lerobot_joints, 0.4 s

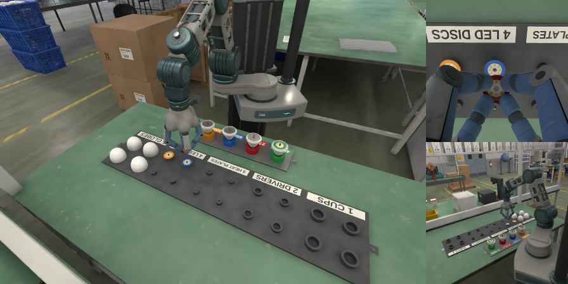R joints 94 -67 20 105 1 54 -40, 389 -340 95, 0 -1 -100, 97 23 0, 20, tips 0 -21 156, 19 0 155, 0 18 156, -19 0 155. Torso joints 536. Base. Camera 926 -265 575, -75 3 -66, 7 100 -3
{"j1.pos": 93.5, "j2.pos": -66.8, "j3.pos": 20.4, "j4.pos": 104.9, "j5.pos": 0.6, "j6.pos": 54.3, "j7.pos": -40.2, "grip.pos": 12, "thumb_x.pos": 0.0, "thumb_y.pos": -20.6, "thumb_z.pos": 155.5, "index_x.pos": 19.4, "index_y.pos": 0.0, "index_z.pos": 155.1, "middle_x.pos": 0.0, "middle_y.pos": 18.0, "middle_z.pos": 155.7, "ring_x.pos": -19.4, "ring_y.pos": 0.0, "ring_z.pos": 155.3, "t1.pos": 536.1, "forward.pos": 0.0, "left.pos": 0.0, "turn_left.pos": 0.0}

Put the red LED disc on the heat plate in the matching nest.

{"j1.pos": 93.3, "j2.pos": -80.8, "j3.pos": 8.2, "j4.pos": 118.8, "j5.pos": 0.0, "j6.pos": 52.9, "j7.pos": -25.6, "grip.pos": 3, "thumb_x.pos": 0.0, "thumb_y.pos": -14.6, "thumb_z.pos": 152.8, "index_x.pos": 10.4, "index_y.pos": 0.0, "index_z.pos": 150.5, "middle_x.pos": 0.0, "middle_y.pos": 8.1, "middle_z.pos": 150.7, "ring_x.pos": -10.3, "ring_y.pos": 0.0, "ring_z.pos": 150.6, "t1.pos": 537.6, "forward.pos": 0.0, "left.pos": 0.0, "turn_left.pos": 0.0}
